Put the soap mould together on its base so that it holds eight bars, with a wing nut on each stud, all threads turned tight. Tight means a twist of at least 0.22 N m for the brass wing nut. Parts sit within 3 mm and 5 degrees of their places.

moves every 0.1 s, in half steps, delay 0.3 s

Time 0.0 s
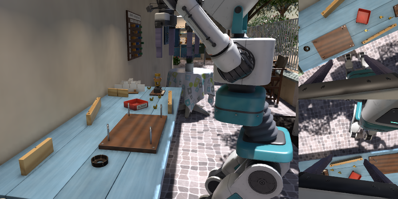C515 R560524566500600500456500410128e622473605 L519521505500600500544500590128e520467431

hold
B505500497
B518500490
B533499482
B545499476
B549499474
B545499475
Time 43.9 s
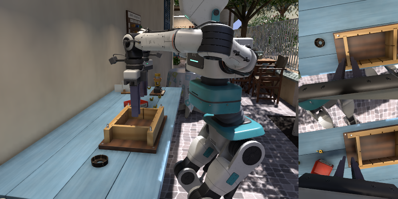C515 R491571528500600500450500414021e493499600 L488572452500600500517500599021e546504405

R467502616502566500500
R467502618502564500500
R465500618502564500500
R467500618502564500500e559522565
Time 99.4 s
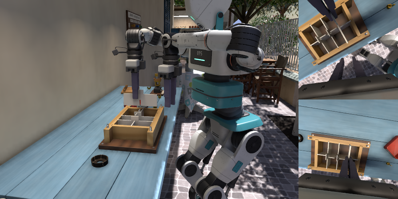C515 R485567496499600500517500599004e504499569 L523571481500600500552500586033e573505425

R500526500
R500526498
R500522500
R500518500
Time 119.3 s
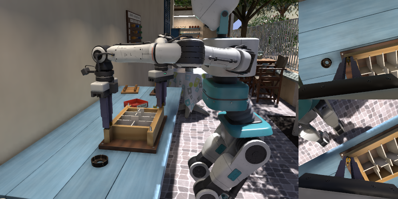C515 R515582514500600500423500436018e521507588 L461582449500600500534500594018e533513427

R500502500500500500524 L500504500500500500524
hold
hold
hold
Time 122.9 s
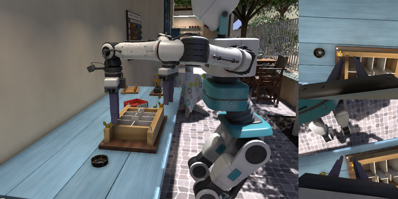C515 R523579516500600501452500412042e521506591 L467579456499600500497500600041e536511425

R455502543500490502500 L443500514498490500500
R483502547500490502500 L463502533500490500500e471496546
R509500543500490500500 L487500543500488502500
R534500529500488500500 L515498543500488502500
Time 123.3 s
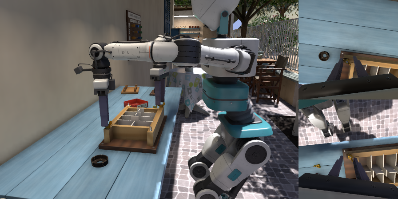C515 R512579517500600500460500408042e521508591 L457579451501600500488500599042e531512430

R551500510500488500500 L537498537500490502500
R553498486502488500500 L553498516500490502500
R547498465502488498500e503488464 L557500494502488500500
R521500457500488498500e501496456 L538500473502488498500
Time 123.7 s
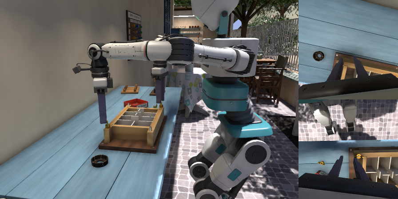C515 R515580525500600499468499405042e520508600 L456580460500600499480501598042e527512436

R493502457500488500500 L515502459500488498500
R468500468498488500500 L487502457500488498500
R453500481498490500500 L467502459500490498500
R461500489 L472500472500494500500
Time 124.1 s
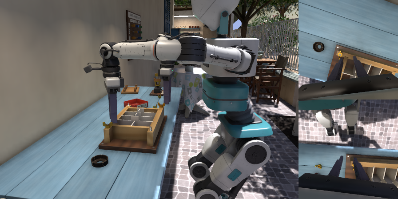C515 R522579519500600501477501403042e521507594 L465579457499600500472500596041e534511427

R481500491 L491500483
L503500492
R500500498
hold
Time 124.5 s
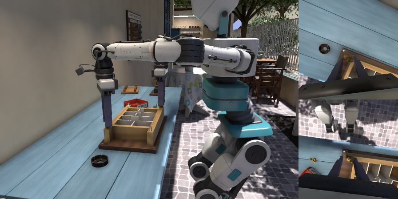C515 R514579514500600500482500402042e521509589 L461580450500600500465500594042e533512428

hold
R500500500500488500500 L500500500500486500500
R500502500500478500500 L500502500500474500500
R500512500500484500500 L500512500500480498500e498498504
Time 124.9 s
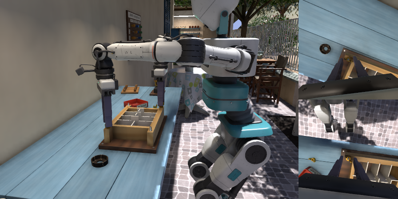C515 R514579514500600500482500402042e521509589 L461580449500600500465500594042e533512427

R500520500500496500460 L500520500500494500460
R500514500500500500460 L500514502500500500460
R502504500500500500460 L500506500500500500460
R502500500500500500468 L500500500500500500461
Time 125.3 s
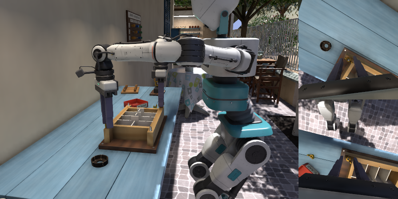C515 R514581514500600500493500400042e520510589 L461581449500600500453500589042e533512427

hold
hold
R500500500500506500500 L500500500500506500500
R500500500500532500500 L500500500500532500500
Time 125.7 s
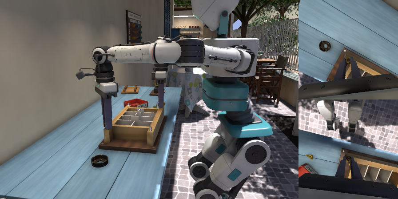C515 R514582514500600500493500400017e520510589 L461583449500600500454500589017e533512427

R500500500500558500500 L500500500500560500500
R500500500500570500500 L500500500500572500500
R500500500500572498500 L500500500500574500500e500500500
R500500500500572498500 L500498500500574500500
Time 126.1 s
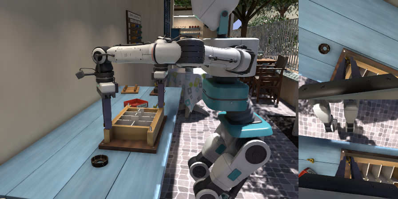C515 R514582514500600500482500402017e520510589 L461583449500600500463500593017e533513427

R500500500500572500500 L500498500500574500500
R500500500500574500500 L500498500500574500500
R500500500500570500500 L500500500500570500500e500500500
R500500500500546500500 L500500500500546500500
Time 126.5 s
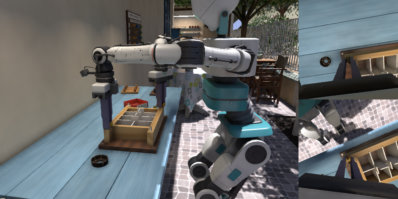C515 R515582514500600500429500429018e521509588 L461583449500600500525500597017e533513427

hold
hold
hold
R500500500500506500518 L500500500500506500518
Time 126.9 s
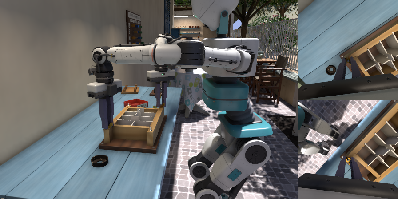C515 R515582514500600500409500460018e521507588 L461583449500600500559500581018e533514427

hold
hold
hold
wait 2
R500488500 L502488500
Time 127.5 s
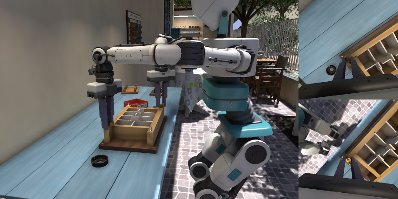C515 R515582514500600500408500461032e521507588 L461583449500600500560500580030e533514427

R500470502500502500500 L502468502
R501456518500506500500 L507454515500506500500
R501452542500510500500e507464541 L513452537500514500500
R499462568500514500497 L525462564498522500497
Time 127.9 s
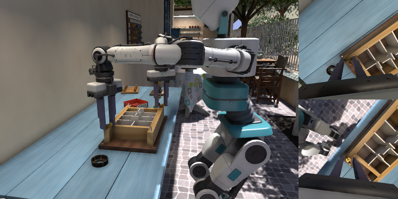C515 R515581514500600500407500462036e521507588 L461582449500600500562500579036e533513427

R501480594500522500500 L536478589498532500500e499480508
R502494612500526498500 L541494603500538500500e493484514
R501500620502526498500 L544498610502542498500e487494519
R501500620502528498500 L544500612502542498500e482494527
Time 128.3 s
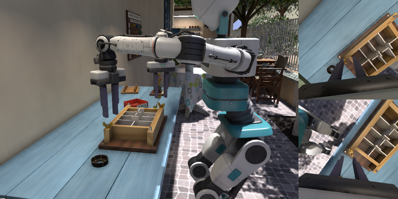C515 R514572522500600500405500469036e522500597 L464572457499600500569500572036e533510428

R501500620502528500500 L544502610502542498500e477492534
R501502622502526500500 L544500610500542498500e475490542
R501502620502528498500 L546500612500542500500
R501500620502528498500 L544500612502540500500
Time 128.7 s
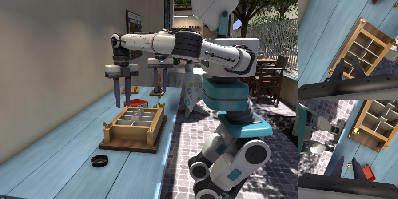C515 R515571548500600499401500490033e527499623 L474571481499600500588501547033e531507432

R501500620502528498500 L544500610502540498500
R501500620502528500500 L544500612502542498500e473492570
R501500622502526500500 L544500612500542500500
R501500620502526498500e584524562 L544500612500542500500
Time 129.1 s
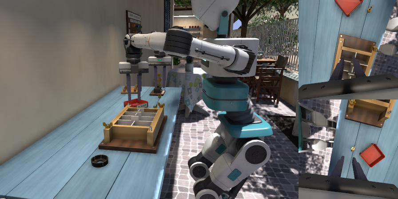C515 R515571575500600499401500511033e541502646 L484571506499600500599501517033e524505443

R501500620502528498500e581524550 L544500610502542500500
R500504612502526500500e577524542 L544500610502540500500
R501514596502522500500e560526528 L544500612502540500500
R499528572502516500500 L541506603500538500500
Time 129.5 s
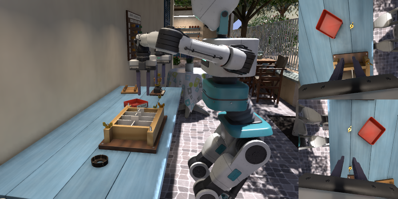C515 R515571599500600499404500529033e559508663 L493571528500600499599500488033e519504461

R499546542502510500500 L536514587500534500500
R499556518 L525528564502524500500
R500562504 L513544537502514500500
R500554500 L505556516502506500500e497524512
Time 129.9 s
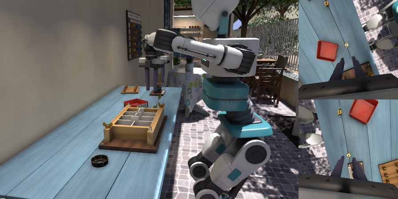C515 R515575623500600499412500547033e574514671 L503572555500600499589500454033e517504482

R500538500 L502562504502502500500e496524502
R500524500 L500554500
R500514498 L500538500
R500508498 L500524500
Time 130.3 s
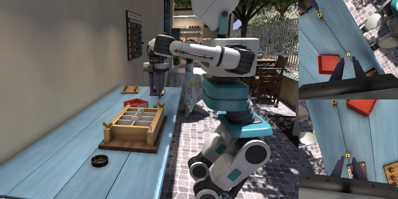C515 R515587626500600500413500549033e575518671 L507581565500600500582500443033e517509491

L500516498
L500508500
hold
L500500500
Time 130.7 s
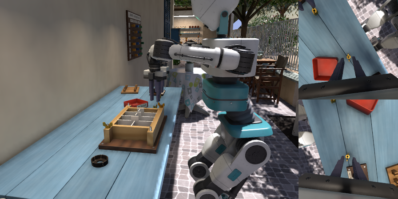C515 R515591626500600500413500549033e575519671 L507590565500600500582500443033e516514491

hold
hold
R500512498 L502512500
R502524498 L502524498500502500500
R502534498 L500534498
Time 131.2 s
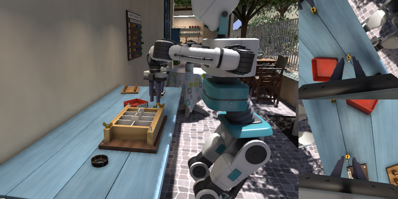C515 R515591626500600500413500549033e575519671 L507591565500600500582500443033e516515491

R502538498 L500538498
R502530498 L502532500
R502520500500500500467 L500518500500500500467
L500508500
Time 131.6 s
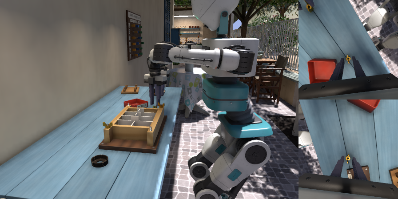C515 R516597625500600500413500549033e574520671 L508597565500600500582500442033e516517491

R500502500
hold
L500500500
R500500500
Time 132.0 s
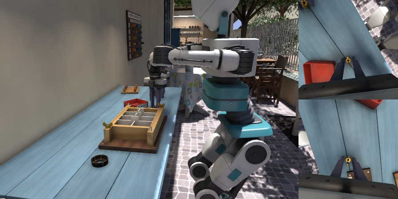C515 R516601625500600500413500549033e574521671 L508601565500600500582500442020e516520491

L500496500
L500476500
L500452500e502468496
L500426500e504454496
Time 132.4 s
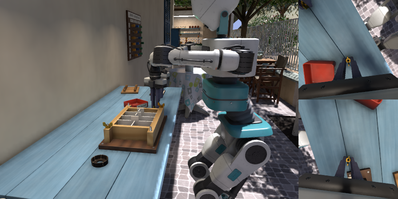C515 R516601625500600500413500549018e574521671 L508601565500600500582500442018e516520491

R500496500 L500408498e506450494
R500478500e504486500 L499408492500492500500
R500454500e504484500 L499418482500482500500
R498430500 L499442460498462498500
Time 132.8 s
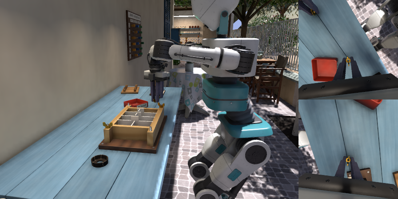C515 R516601625500600500413500549018e574521671 L508591565500600500582500442018e516514490

R500414498 L498466440498442498500
R497408492500498500500 L498486424500428500500
R493416481500492498500 L496496413500418500500
R485438455500478498500 L497500412500414498500e510484417
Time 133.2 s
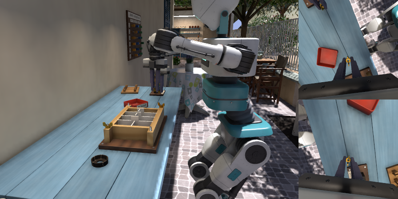C515 R516589625500600500413500549018e575518672 L508572558500600500592500462018e517504485

R477462428500464500500 L499502412498414498500e518480419
R471484408500454500500e421464458 L499500412498414500500e522484419
R466496393500446500500e412464445 L497500412498414500500e526488420
R462500387500444502500e409472435 L497500410500414498500e530490422
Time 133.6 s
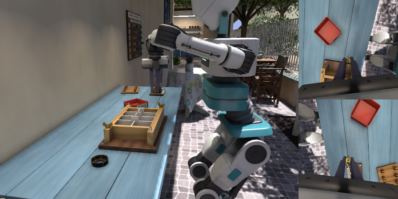C515 R513572618500600500407500538018e570513669 L507571539500600501597500523018e518501467

R462500385498444502500e413482429 L499500412500414498500e534496424
R464500387498444500500e420486422 L499500412498414500500e538496427
R464500387498444500500e426492416 L497500412498414500500e543494429
R464500387498444502500e432496411 L497500412500414500500
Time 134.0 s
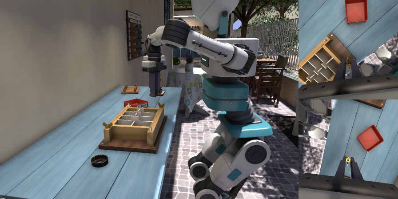C515 R506571594500600501400500497018e551506657 L506571519500600501562499579018e524498449

R464500387500442502500e441498407 L499500412500414500500
R462500389500442502500e447500400 L499498412498414500500
R462500389498444502500 L497500412498414498500
R464500391498446502500 L497500412500416498500
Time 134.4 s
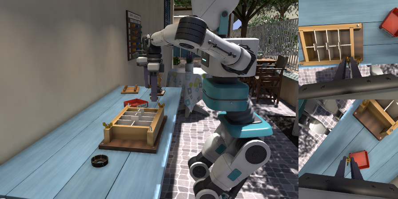C515 R498571569501600500411501455018e534504638 L506571500499600501500499600018e534497432

R465500397500448502500 L497500412500416500500
R472500416500458502500 L499500412498414500500
R478500440498470502500 L499500412498414500500e553516462
R488500471498484502500 L498498414498416500500e553516466
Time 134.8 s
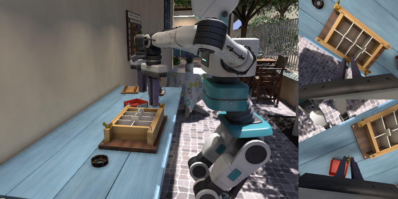C515 R490571544501600501438501421018e523505614 L505571480500600501438500579018e546500419

L498498420498420500500e546518471
L497500434498436500500
L498500452498454500500
R498500500 L500500474498474500500
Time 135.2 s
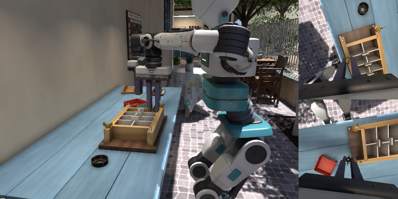C515 R487571533500600500454500411018e521506600 L505571460500600501403500524018e558505409

hold
hold
hold
B501500496
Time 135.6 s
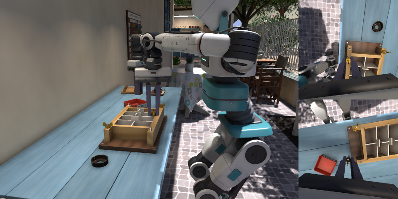C515 R486571533500600500454500411018e521506600 L505571451500600500400500494018e564508406

B506500483
B512500466
R498502504 L496500504 B518499451
B522499441
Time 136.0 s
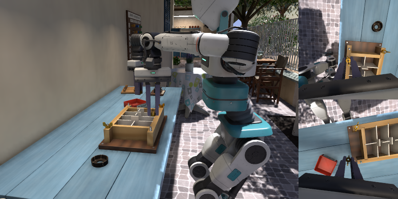C515 R486571534500600500453500412018e521506600 L504571452500600500400500496018e563508406

R500500504 B524499438
B522499440
L500500500 B519499447
B514499460
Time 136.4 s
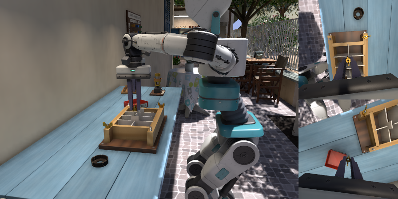C515 R479571554500600500440500420018e523506612 L483571471500600499401501512018e538508414

R500498498 L500500498502500502500 B509499477
R500498496 B503500495
L502498496 B499500512
B498500528
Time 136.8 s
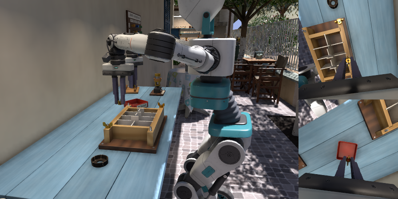C515 R475571574500600500429500430018e528506626 L467571491501600499403501526018e510508428

R500500498 B498500543
L500500498 B498500554
R500500496 B498500562
B498500567
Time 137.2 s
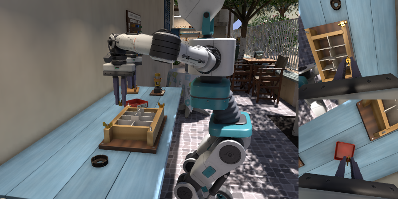C515 R474571568500600500433500426018e525506624 L470571484500600500402500521018e514508426

B498500567
B498500564
B498500557
B498500546
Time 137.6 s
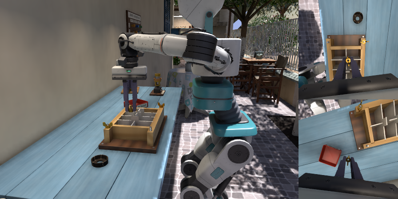C515 R471571547500600500446500416018e512506610 L482571464500600500400500504018e538508413

B499500532
R500500502 B499500517
L498500502498500498500
R500500504
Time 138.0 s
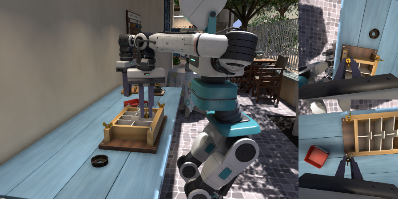C515 R473571524500600500463500407018e501506595 L500571444499600500401500485018e562508405

hold
hold
R500500498 L500500500
hold
